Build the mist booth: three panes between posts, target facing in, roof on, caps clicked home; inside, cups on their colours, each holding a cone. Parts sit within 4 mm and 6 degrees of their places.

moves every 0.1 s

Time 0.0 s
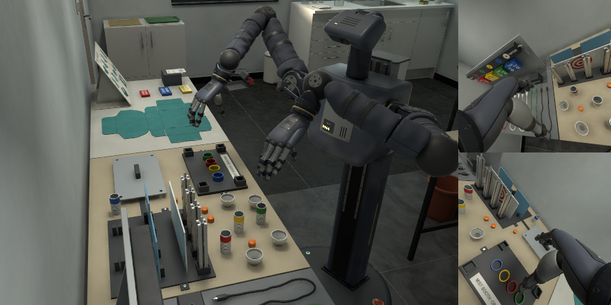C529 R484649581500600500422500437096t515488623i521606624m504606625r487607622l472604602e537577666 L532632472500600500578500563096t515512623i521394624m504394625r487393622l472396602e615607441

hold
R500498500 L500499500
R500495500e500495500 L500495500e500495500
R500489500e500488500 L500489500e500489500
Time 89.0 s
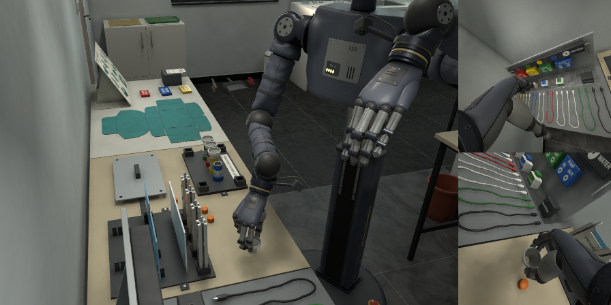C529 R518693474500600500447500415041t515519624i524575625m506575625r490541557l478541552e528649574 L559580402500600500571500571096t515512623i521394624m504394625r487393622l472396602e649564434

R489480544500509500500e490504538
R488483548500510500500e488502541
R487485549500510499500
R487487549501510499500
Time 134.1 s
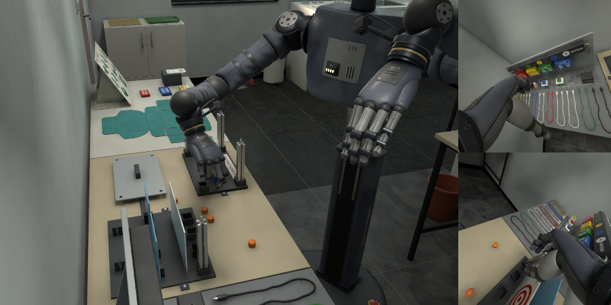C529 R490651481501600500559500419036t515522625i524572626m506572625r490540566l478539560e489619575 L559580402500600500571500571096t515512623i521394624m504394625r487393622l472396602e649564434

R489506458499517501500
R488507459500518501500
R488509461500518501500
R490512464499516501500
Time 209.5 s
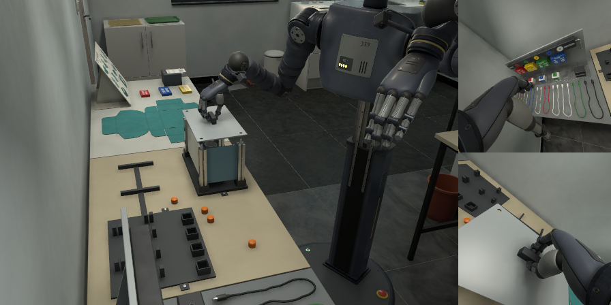C529 R486652594500600501404500473013t516532624i524560625m506560625r490542556l478542551e557642652 L573580416500600500571500571096t515512623i521394624m504394625r487393622l472396602e662564447

R501504500501499502500
R501504501502499502500
hold
R501500500500500501500
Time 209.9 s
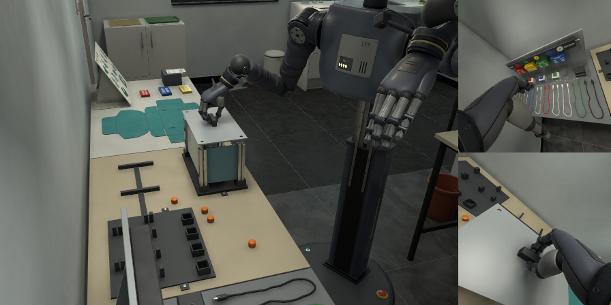C529 R486654594497600502404498472013t516532624i524560625m506560625r490542556l478542551e559642653 L573580416500600500571500571096t515512623i521394624m504394625r487393622l472396602e662564447

hold
hold
R500499500
hold
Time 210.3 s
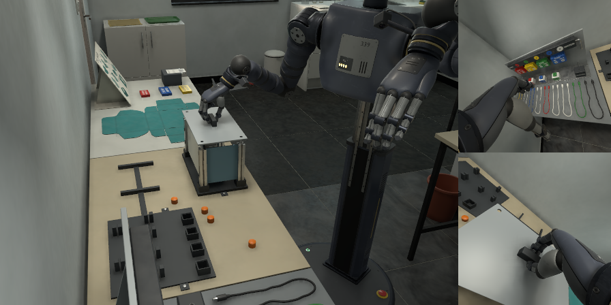C529 R486654594496600502404497472013t516532624i524560625m506560625r490542556l478542551e560642653 L573580416500600500571500571096t515512623i521394624m504394625r487393622l472396602e662564447

hold
R500502500
R501505500
R501506500
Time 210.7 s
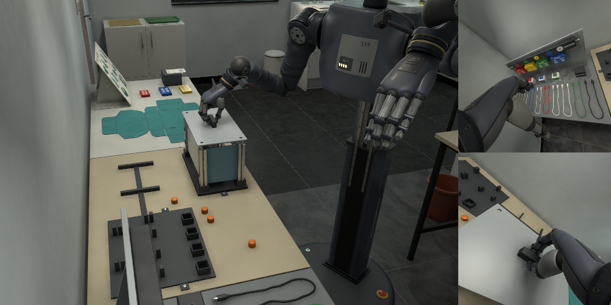C529 R486656594497600502404497472013t516532624i524560625m506560625r490542556l478542551e561642653 L573580416500600500571500571096t515512623i521394624m504394625r487393622l472396602e662564447

R500505500
R500503500
R500501500
hold
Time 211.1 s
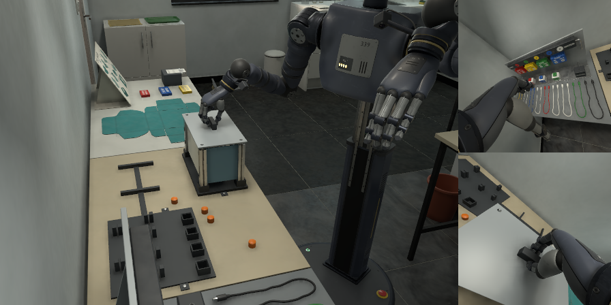C529 R486657594497600502404497472013t516532624i524560625m506560625r490542556l478542551e562643653 L573580416500600500571500571096t515512623i521394624m504394625r487393622l472396602e662564447

hold
hold
R501501501
R501504501
R500505500
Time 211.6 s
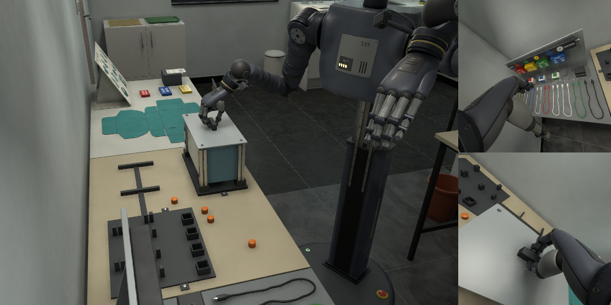C529 R486659594497600502404497472013t516532624i524560625m506560625r490542556l478542551e563643653 L573580416500600500571500571096t515512623i521394624m504394625r487393622l472396602e662564447

R500504500
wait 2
R500501500t501513496i499493498m500493497
Rt500504499i500498499m500498499
Rt500499500i500501500m500501500
Rt500498500i500502500m500502500
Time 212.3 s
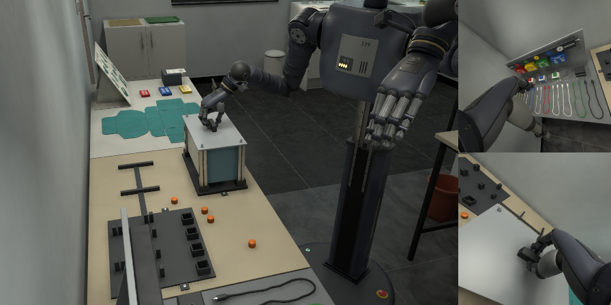C529 R486660594496600502404497472016t516530624i524561625m507561626r490542556l478542551e564643653 L573580416500600500571500571096t515512623i521394624m504394625r487393622l472396602e662564447

Rt500497500i500503500m500503500
R500501500t500497500i500504500m500504500
hold
Rt500499500m500503500r500498503l500500502
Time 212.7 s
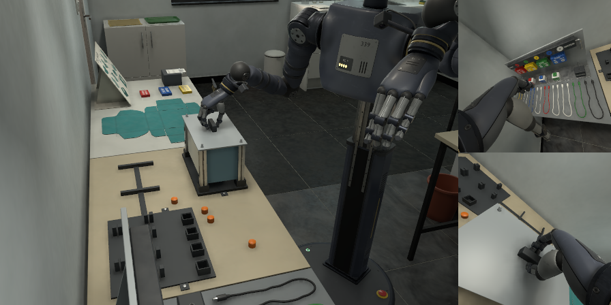C529 R486660594496600502404497472023t515527624i524565625m507565626r490542556l478542551e564643653 L573580416500600500571500571096t515512623i521394624m504394625r487393622l472396602e662564447

Ri500501500r500498506l500499503
Rr500499505
Rr500500503l501498505
Rt500501500r500500502l500499503
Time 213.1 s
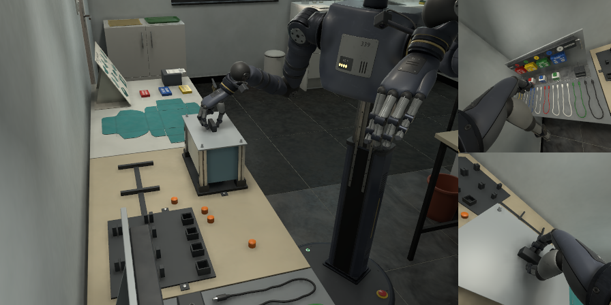C529 R486660594496600502404497472024t515527624i524566625m507566625r490541561l478540556e564643653 L573580416500600500571500571096t515512623i521394624m504394625r487393622l472396602e662564447

Rr500500502l500500503
R500498500t500497500i500504500m500504500r500500502l500500502
R500492500r500500502
R500485499r500500502
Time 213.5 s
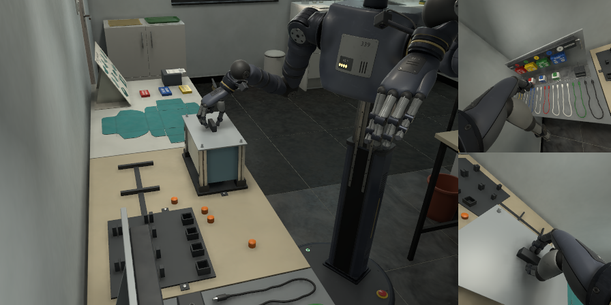C529 R486658594496600502404497472029t515525624i524569625m507570625r490540564l478540558e563643653 L573580416500600500571500571096t515512623i521394624m504394625r487393622l472396602e662564447

R502480495t500497500i500502500m500502500r500500502l501500501
R504478489
R507485474l500499501
R511494461
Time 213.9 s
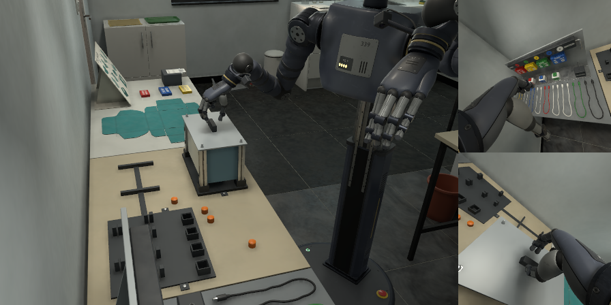C529 R489650586496600502404497472033t515523624i524570625m507571626r490540566l479539560e555644649 L573580416500600500571500571096t515512623i521394624m504394625r487393622l472396602e662564447

R513500453
R514504451500500499500
R515507450l501500500
R515508451
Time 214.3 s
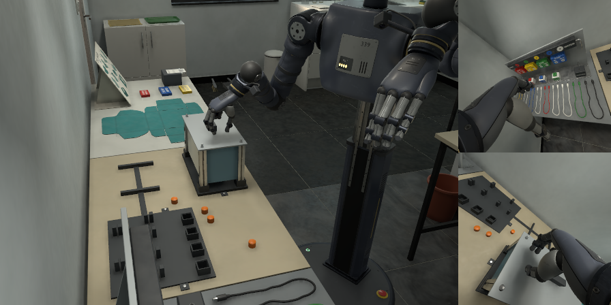C529 R495653564497600502404498472033t515523624i524570625m507571626r490540566l479539560e548649633 L573580416500600500571500571096t515512623i521394624m504394625r487393622l472396602e662564447

R514510451499500499500
R514511451
R515513452
R515514452
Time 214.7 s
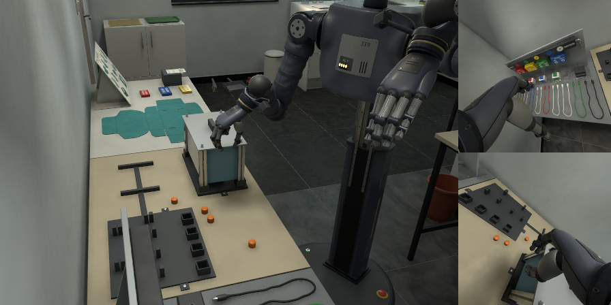C529 R502658543498600502404499472033t515523624i524570625m507571626r490540566l479539560e547653615 L573580416500600500571500571096t515512623i521394624m504394625r487393622l472396602e662564447

R514514452499500500500e497501469
R514515453e491498473
R513517454499500499500e497498471
R513519454e506499468
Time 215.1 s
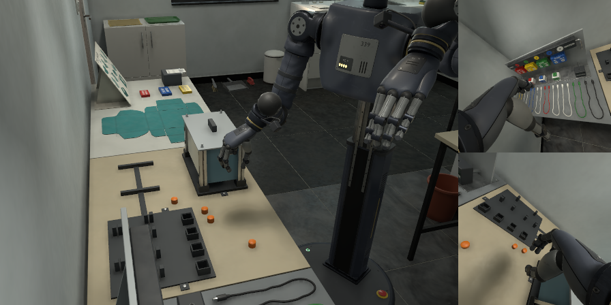C529 R508665522499600502404499472033t515523624i524570625m507571626r490540566l479539560e546653601 L573580416500600500571500571096t515512623i521394624m504394625r487393622l472396602e662564447

R514520455499500499500e509498468
R514521455e509497469
R513524456e507495471
R513527458e497493474
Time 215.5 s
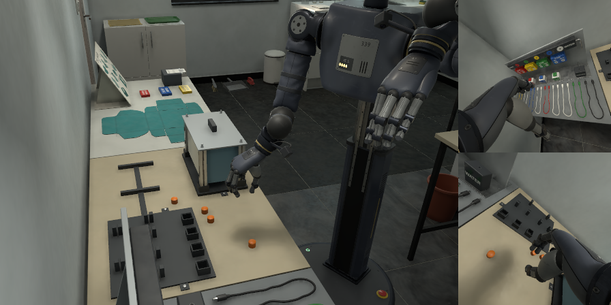C529 R514675502499600501404499472033t515523624i524570625m507571626r490540566l479539560e550651587 L573580416500600500571500571096t515512623i521394624m504394625r487393622l472396602e663564448

R512530460499500499500e494491475
R510533463e491489476
R509536469e485488480
R507538477e483488484
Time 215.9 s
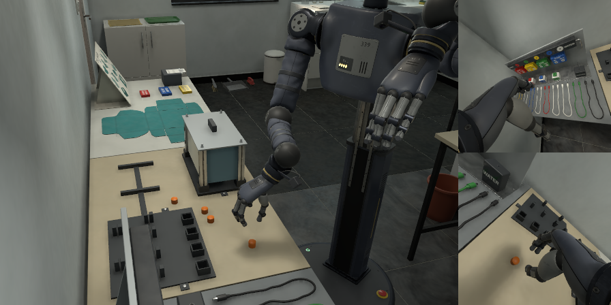C529 R519690487499600501404500472033t515523624i524570625m507571626r490540566l479539560e545646576 L573580416500600500571500571096t515512623i521394624m504394625r487393622l472396602e662564447

R504533487e486490490
R501525495e490493496
R500514500e495497500
R499505501
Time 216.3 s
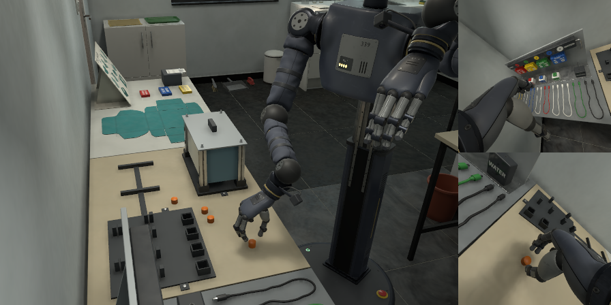C529 R520699485500600501404500472033t515523624i524570625m507571626r490540566l479539560e541643572 L573580416500600500571500571096t515512623i521394624m504394625r487393622l472396602e662564447

R500501501499500500500
hold
hold
R499499500
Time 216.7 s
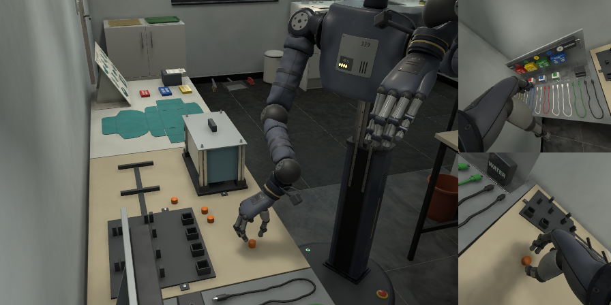C529 R520699485500600500404500472033t515523624i524570625m507571626r490540566l479539560e541643573 L573580416500600500571500571096t515512623i521394624m504394625r487393622l472396602e662564447

hold
hold
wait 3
R499506501
R499513502
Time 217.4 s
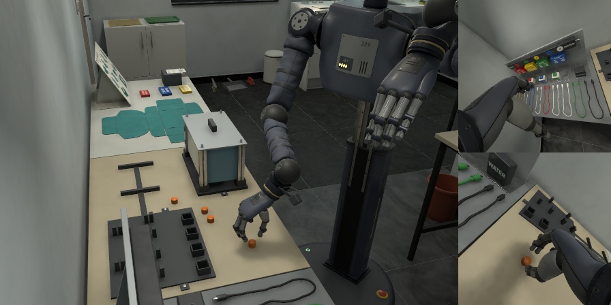C529 R519700485500600500404500472033t515523624i524570625m507571626r490540566l479539560e541643573 L573580416500600500571500571096t515512623i521394624m504394625r487393622l472396602e663564448

R500516502
R501514501
R501508500
hold
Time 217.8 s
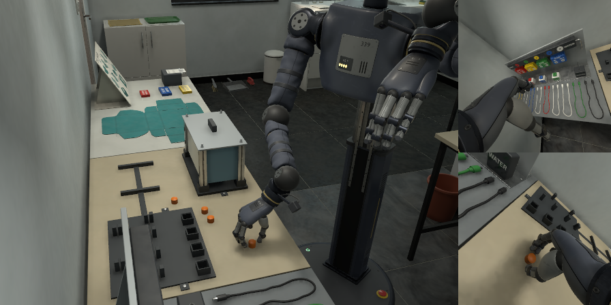C529 R519706485500600500404500472033t515523624i524570625m507571626r490540566l479539560e543644573 L573580416500600500571500571096t515512623i521394624m504394625r487393622l472396602e663564448

R500500500
Rt500504500i500496500m500495500
Rt500505500i500495500
Rt500505500i500495500m500494500
Rt500505500i500495500m500494500
